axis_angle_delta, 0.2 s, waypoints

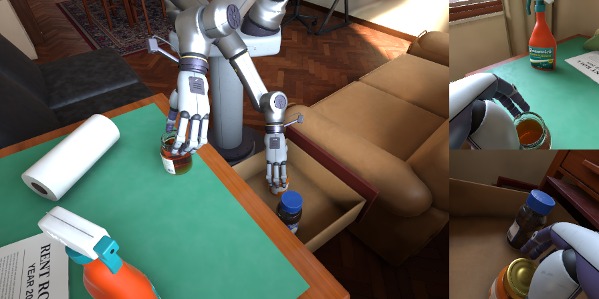R 571 261 522, 1 17 -99, 100 -5 0, 93, tips 16 -3 137, 28 106 138, 6 107 138, -17 106 134. L 781 -22 852, 21 -38 -90, -87 -49 0, 63, tips 17 -9 137, 26 -89 138, 5 -89 138, -15 -89 134. Camera 1211 156 1255, -70 -11 -70, -12 99 -3

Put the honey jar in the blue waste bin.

right position: -0.1 -0.7 5.2; rotation: 0.76 0.65 0.01 0.5; gripper: 9.3; thumb: 0.0 0.0 0.0; index: 0.0 0.0 0.0; middle: 0.0 -0.1 0.0; ring: 0.0 0.0 0.0
left position: 0.0 0.0 0.0; gripper: 5.6; thumb: 0.0 -0.2 0.0; index: 0.0 0.5 0.0; middle: 0.0 0.5 0.0; ring: 0.0 0.5 0.0
